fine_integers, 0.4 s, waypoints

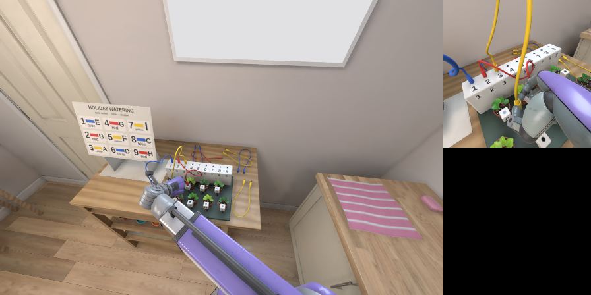R 373 566 1044, 33 57 -75, 76 -63 -15, 0, tips 18 36 104, 19 58 104, 7 32 70, -8 28 65, -17 31 56. Base. Head 18 43. Camera 34 199 1686, 70 23 -68, 31 -95 0
37307,56606,104367,-23860,-10423,-7830,0,1797,3628,10384,1917,5792,10357,699,3174,7013,-807,2817,6460,-1714,3114,5613,0,0,0,3201,7437

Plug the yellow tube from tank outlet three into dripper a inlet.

38000,57309,103077,-23764,-10437,-7992,0,1913,4929,9587,2197,4434,9477,692,3151,7071,-827,2836,6406,-1680,3124,5666,59,-62,0,3201,7437
